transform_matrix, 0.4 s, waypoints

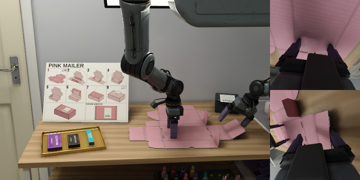R 432 -201 51, 27 43 -86, -2 -89 -45, 94. L 444 63 15, 0 0 -100, -100 2 0, 94. Base. Camera -871 299 655, 95 -5 -32, -5 -100 0
right matrix: 0.963 -0.021 0.267 0.432 -0.138 -0.894 0.427 -0.201 0.230 -0.448 -0.864 0.051; gripper: 0.094
left matrix: -0.021 -1.000 0.000 0.444 -1.000 0.021 0.000 0.063 0.000 0.000 -1.000 0.015; gripper: 0.094
base: 0.000 0.000 0.000

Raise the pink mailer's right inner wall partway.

right matrix: 0.964 -0.020 0.264 0.432 -0.125 -0.913 0.389 -0.172 0.233 -0.408 -0.882 0.088
left matrix: -0.012 -1.000 0.004 0.440 -1.000 0.012 -0.003 0.063 0.003 -0.004 -1.000 0.007
